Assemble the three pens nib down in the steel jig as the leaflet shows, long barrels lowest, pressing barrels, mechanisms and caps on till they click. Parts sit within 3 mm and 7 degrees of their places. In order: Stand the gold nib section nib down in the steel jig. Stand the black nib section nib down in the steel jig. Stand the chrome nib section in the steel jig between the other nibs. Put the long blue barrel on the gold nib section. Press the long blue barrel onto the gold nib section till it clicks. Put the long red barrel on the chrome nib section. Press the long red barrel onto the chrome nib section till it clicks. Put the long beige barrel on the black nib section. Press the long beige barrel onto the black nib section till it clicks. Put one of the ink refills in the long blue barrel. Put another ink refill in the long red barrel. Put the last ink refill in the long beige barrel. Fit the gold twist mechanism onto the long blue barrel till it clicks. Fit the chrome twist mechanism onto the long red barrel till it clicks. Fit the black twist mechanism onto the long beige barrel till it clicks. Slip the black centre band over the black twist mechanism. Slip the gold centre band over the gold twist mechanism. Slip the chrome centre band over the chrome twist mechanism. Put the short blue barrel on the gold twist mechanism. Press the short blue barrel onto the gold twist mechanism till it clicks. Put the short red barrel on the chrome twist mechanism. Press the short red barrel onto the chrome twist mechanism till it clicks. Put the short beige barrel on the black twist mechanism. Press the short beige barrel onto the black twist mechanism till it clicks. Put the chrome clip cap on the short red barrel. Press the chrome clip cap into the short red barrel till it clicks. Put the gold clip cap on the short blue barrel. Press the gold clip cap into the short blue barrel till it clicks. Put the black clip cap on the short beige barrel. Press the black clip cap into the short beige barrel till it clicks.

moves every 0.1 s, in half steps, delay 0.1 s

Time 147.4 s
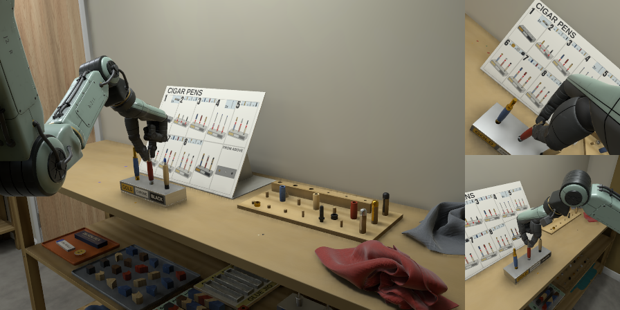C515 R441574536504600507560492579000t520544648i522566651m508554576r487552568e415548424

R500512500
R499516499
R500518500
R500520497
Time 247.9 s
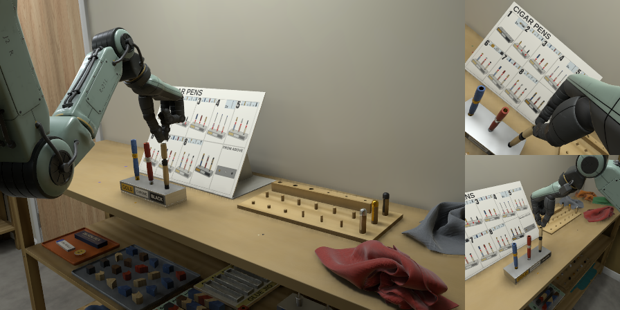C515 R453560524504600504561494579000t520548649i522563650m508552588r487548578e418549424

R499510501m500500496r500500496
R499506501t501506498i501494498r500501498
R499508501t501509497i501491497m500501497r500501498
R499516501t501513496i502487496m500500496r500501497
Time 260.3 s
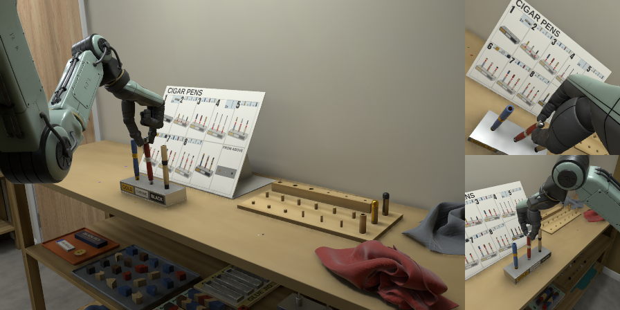C515 R440564535501600502574497567004t519540648i521571650m508554576r487551568e414546434

R504502510
hold
R500500494
R501502487
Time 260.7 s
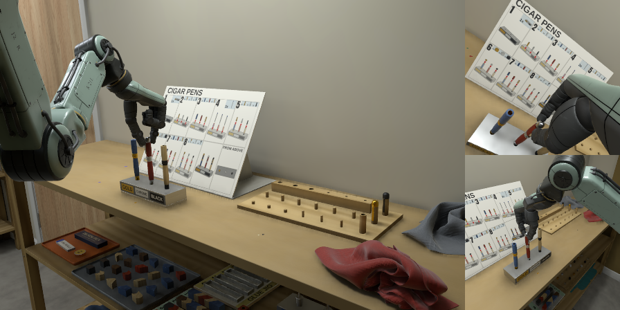C515 R441564536501600502574497567004t519540648i521571650m508554576r487551568e415545435

R501502490
hold
hold
hold
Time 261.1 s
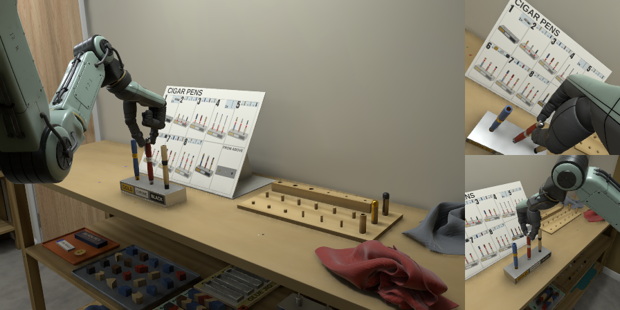C515 R441564535501600503574497567003t519540648i521571650m508554576r487551568e415546433

Rt501505499i501495499
Rt500501500i500499500
Rt500499500i500501500
hold
Rt500499500i500501500
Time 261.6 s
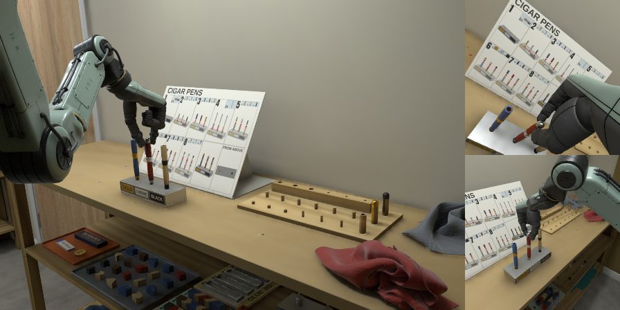C515 R441564535501600502574497567006t519538649i521572651m508554576r487551568e415546434

Ri500501500
Rt500496500i499504500
Rt500494500i499507500m500501504r500498505
Rt500496500i499505500m500500506r500499506
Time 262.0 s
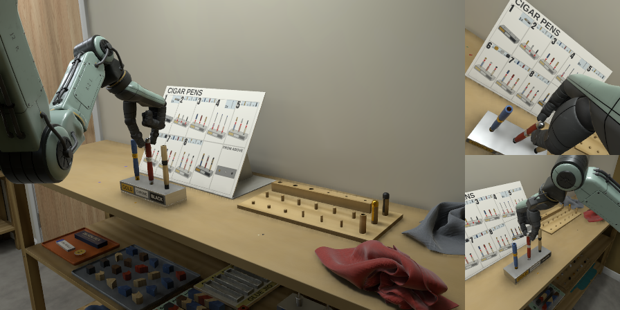C515 R441564535501600502574497567009t519536649i521575651m508554576r487551568e415546434

Ri500503499m500496507r500499506
Rt500501500m500499507r500499506
Rm500501505r500498505
R499496499m500502504r500499504
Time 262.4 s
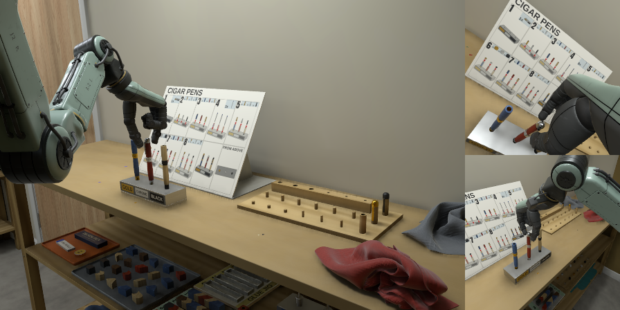C515 R441564535501600502574497567013t519533649i521579650m508552585r487549577e415546434

R499488499
R500478500m500500502
R500470500
R500470500m500499502
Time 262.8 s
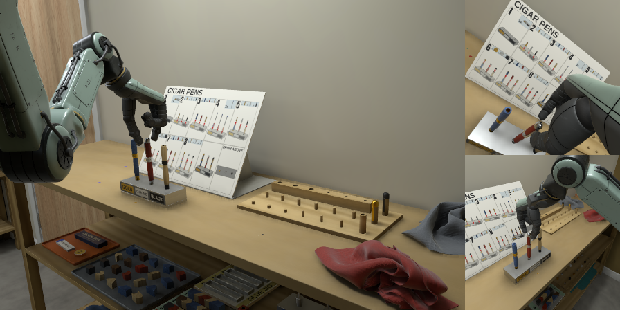C515 R441560535501600503574497567013t519533649i521579650m508553588r487549579e415545435

R500476500
R500482500
hold
hold
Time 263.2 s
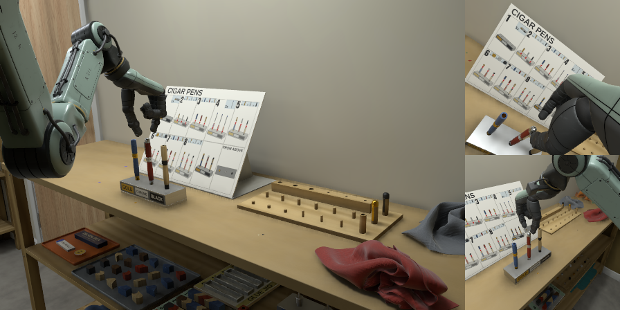C515 R441556535501600503574497567013t519534649i521579650m508552590r487549579e415545437

hold
Rt500501500
Rt500505500i500497500
hold
Rt500505500i500496500
Rt500505500i500496500
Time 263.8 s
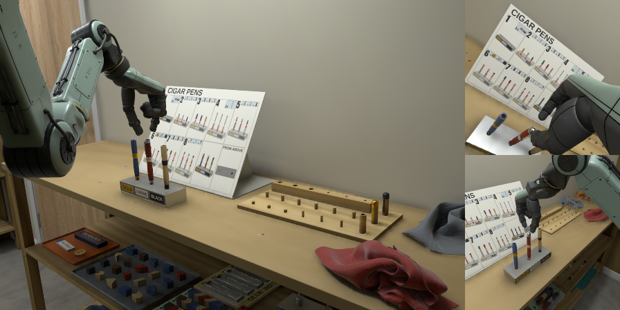C515 R441556535501600502574497567007t519538649i521577650m508552590r487549579e415545437

Rt500504500i500496500
Rt500505500i500496500
Rt500505500i500496500
Rt500505500i500496500
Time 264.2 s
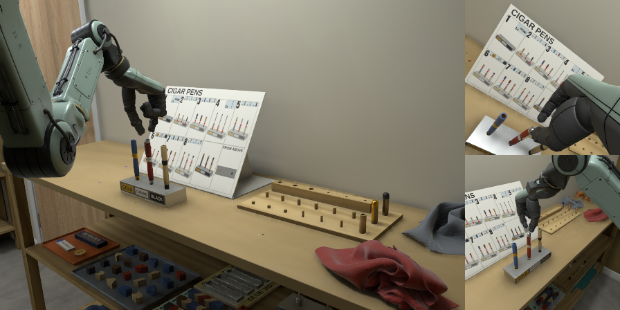C515 R441556535501600502574497567000t519543649i521572650m508552590r487549579e415545437

Rt500505500i500496500
Rt500505500i500496500
Ri501496500
Ri501495500
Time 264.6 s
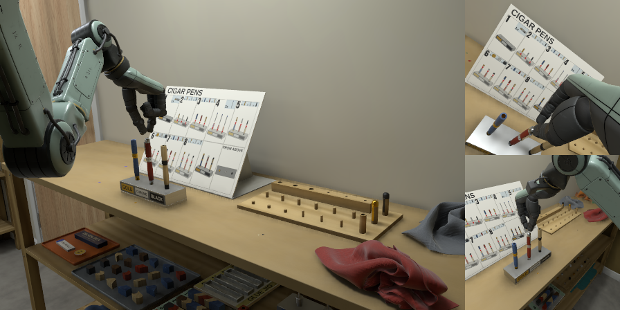C515 R441556535501600502574497567000t519549649i522567650m508552590r487549579e415545437

R501506499500500497500i501495500
R501512499501500496500t500504499i500497499m500500499
R500514500501500496500t500505498i500496498m500500497r500500498
R500514500m500500496r500500497
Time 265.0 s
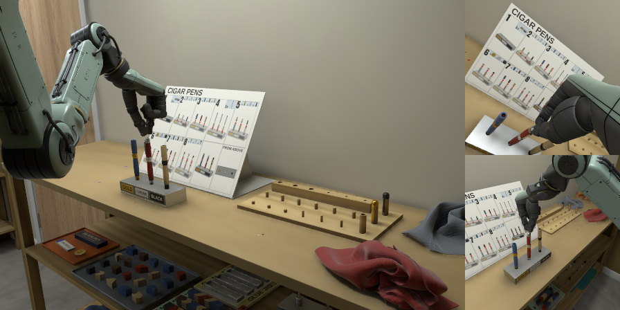C515 R441557535503600503574495567000t519549649i522565651m508552589r487549579e414545436

R501512501m500500496r500500496
R503510503m500500497r500500497
R501510501m500500497r500501497
R500512500t501509498i501493498
